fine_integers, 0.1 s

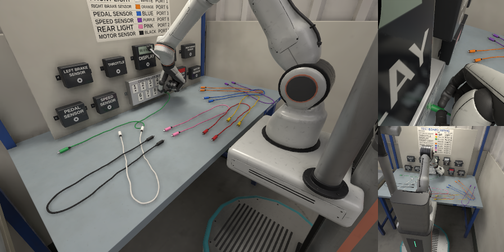R 736 -68 47, 37 23 -90, 3 -97 -23, 0, tips 23 53 155, 27 78 158, 9 64 90, -14 61 79, -32 59 72. Base. Camera -22 587 422, 57 -64 -52, -76 -65 -2
73573,-6788,4747,-28526,283,-5508,0,2257,5273,15456,2679,7814,15760,945,6352,8950,-1437,6129,7939,-3164,5902,7202,0,0,0

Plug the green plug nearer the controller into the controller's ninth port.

74168,-6700,4996,-28502,172,-5594,0,2697,7170,14364,2973,5832,14533,947,6357,9023,-1464,6173,7957,-3054,5897,7250,13,1,1
